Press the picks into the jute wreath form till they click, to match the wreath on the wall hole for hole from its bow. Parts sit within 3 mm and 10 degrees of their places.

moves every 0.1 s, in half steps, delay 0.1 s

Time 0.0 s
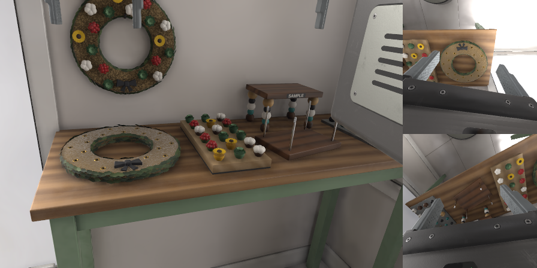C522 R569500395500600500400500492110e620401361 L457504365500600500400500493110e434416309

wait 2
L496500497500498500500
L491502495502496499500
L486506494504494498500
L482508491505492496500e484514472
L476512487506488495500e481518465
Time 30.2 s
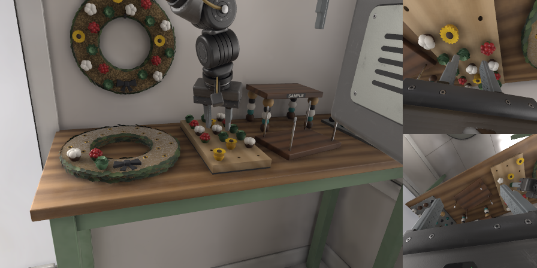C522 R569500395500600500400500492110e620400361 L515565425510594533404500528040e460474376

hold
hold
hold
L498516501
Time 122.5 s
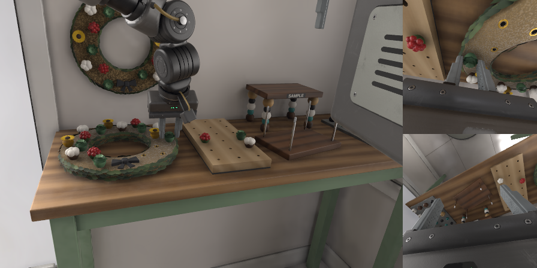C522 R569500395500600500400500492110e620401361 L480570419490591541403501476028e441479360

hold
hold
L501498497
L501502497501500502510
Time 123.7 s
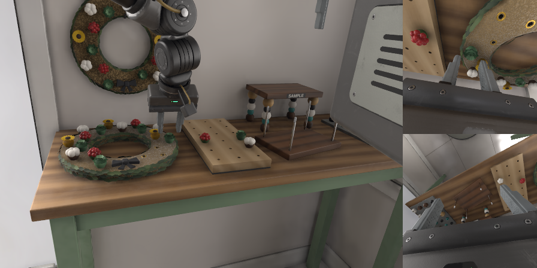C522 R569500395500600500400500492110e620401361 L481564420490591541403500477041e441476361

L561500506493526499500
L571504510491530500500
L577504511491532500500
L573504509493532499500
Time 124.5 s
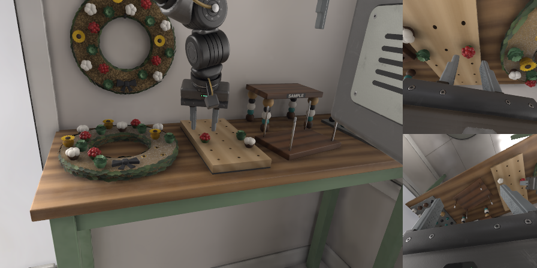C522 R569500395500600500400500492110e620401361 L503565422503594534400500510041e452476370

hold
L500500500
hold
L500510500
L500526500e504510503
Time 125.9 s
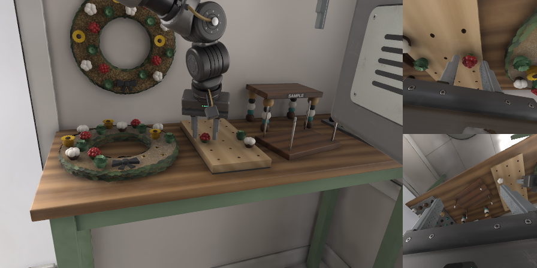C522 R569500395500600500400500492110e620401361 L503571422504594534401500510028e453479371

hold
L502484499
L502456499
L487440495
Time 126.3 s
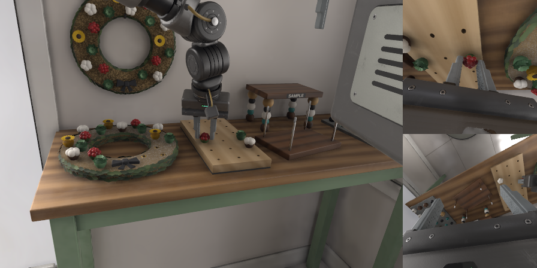C522 R569500395500600500400500492110e620401361 L504569422504594534401500510027e453477371

L462446485500502500500
L433464473500506500500
L414474466500508500500e429476437
L402482463500508500500
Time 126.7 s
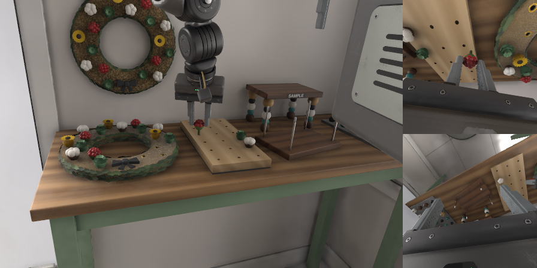C522 R570500395500600500400500492110e620401361 L495560419504594534401500513027e443472362

L401486462500508500500
L412494465500506500500
L430500472500506500500
L456506484
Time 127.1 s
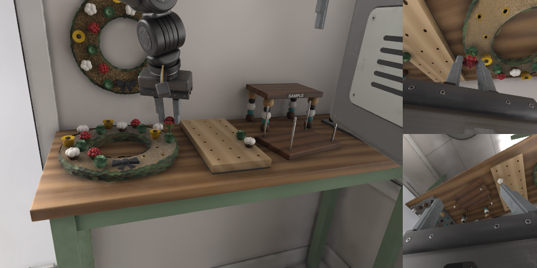C522 R569500395500600500400500492110e620401361 L476558411506594534402500518027e430471348

L480504492
hold
hold
hold
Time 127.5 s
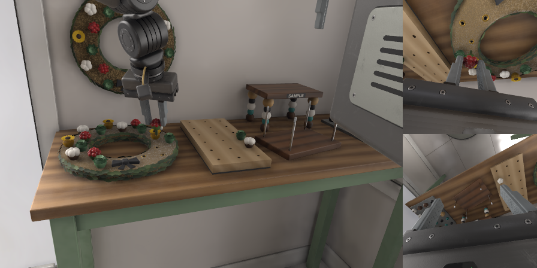C522 R569500395500600500400500492110e620401361 L473559410506594534402500519027e429472346

L500526500
L500550500
L499560498
L500546500
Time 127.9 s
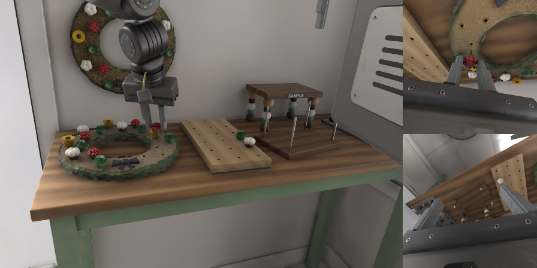C522 R569500395500600500400500492110e620401361 L473565410506594534402500518027e429476347

L502538499500500500500e506512508
L499534498e506510508
L500522500e505508506
hold
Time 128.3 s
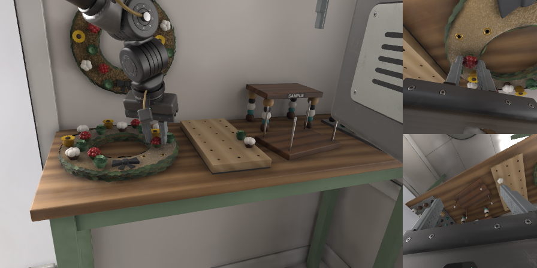C522 R569500395500600500400500492110e620401361 L474571410506594534402500519028e430478348

L500500500
L499492498
L499490498
hold
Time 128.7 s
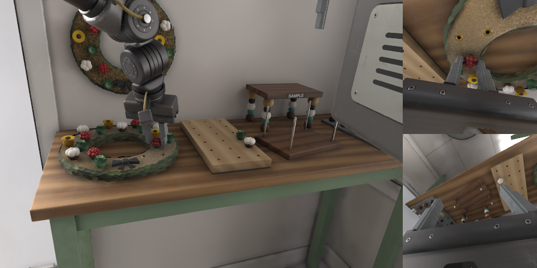C522 R569500395500600500400500492110e620401361 L473571410506594533402500519027e430478348

L500490500
hold
hold
hold
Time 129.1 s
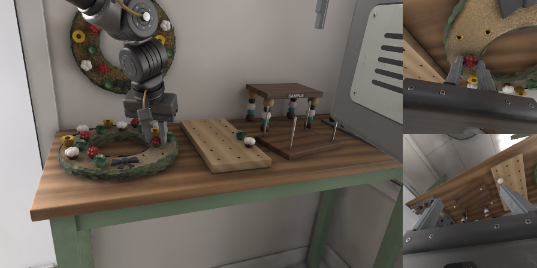C522 R569500395500600500400500492110e620400361 L473570410507594533402501519027e430477347

L500498500
L500502500501500502510
L500502500501500502509
hold
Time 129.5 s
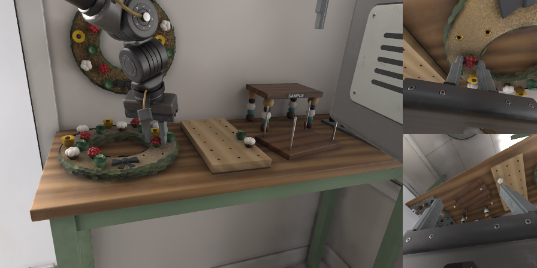C522 R569500395500600500400500492110e620400361 L474571411506594534402500518034e430478348

hold
L501496497
L501476497
L506454499500500500504
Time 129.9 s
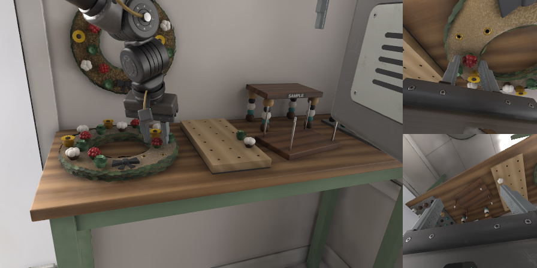C522 R569500395500600500400500492110e620400361 L473569410506594534402500518036e430477347

L530454503
L563472507
L593490512e551492564
L612498514e566496577
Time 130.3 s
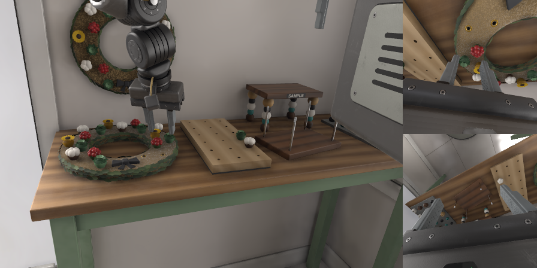C522 R569500395500600500400500492110e620401361 L481563411506594534402500518040e434474353

L619502515e578498582
L622504512e586500580
L620506513
L620506513
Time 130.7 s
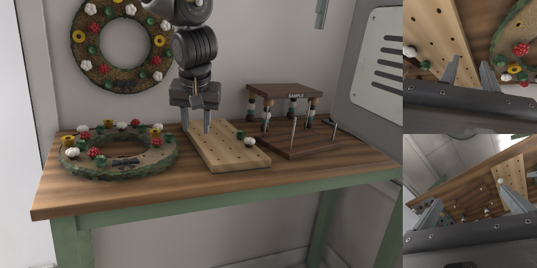C522 R569500395500600500400500492110e620401361 L503564414506594534402500518040e450474369

L621506514
L615506513
L597504511e586504545
L568502507e561498530
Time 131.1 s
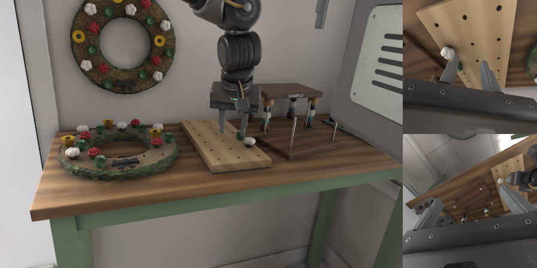C522 R569500395500600500400500492110e620401361 L526565417506594534402500518040e469476380

L535500503
L512500501
hold
L500500500
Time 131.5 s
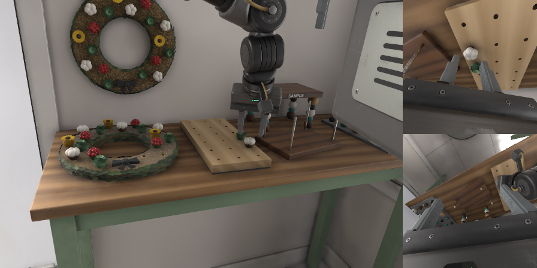C522 R569500395500600500400500492110e620400361 L532565417506594534402500518040e473476382

hold
L502508499
L500524500
L498534501
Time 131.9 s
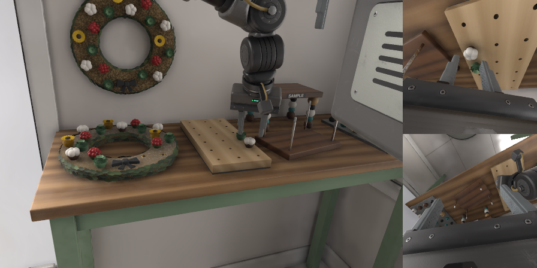C522 R569500395500600500400500492110e620400361 L532567417506594534402500518040e474477382

L498530501
L500518500
hold
hold
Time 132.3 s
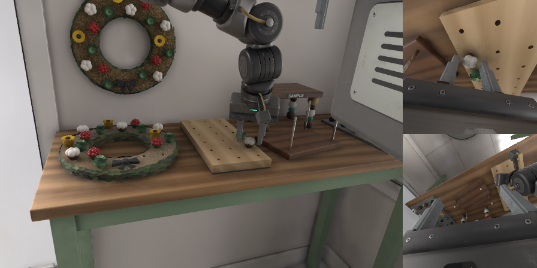C522 R569500395500600500400500492110e620400361 L532571417506594534402500518040e474480382

hold
L500500500500500500478
hold
hold
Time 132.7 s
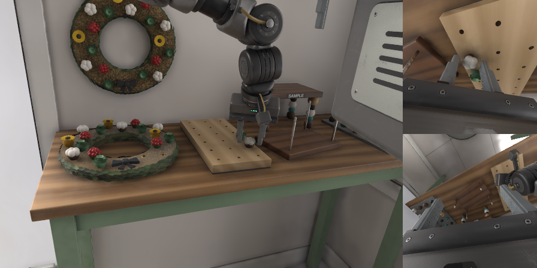C522 R569500395500600500400500492110e620400361 L532571417506594534402500518032e474480382

hold
hold
hold
L500484500
L500456500
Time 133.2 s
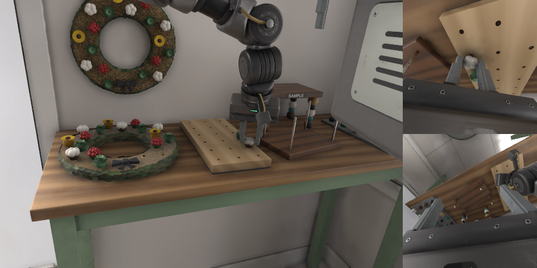C522 R569500395500600500400500492110e620400361 L532571417506594534402500518028e474480382

L484444495
L457460485e454468483
Re499502498 L423482475e428480466
L403492470e409488455
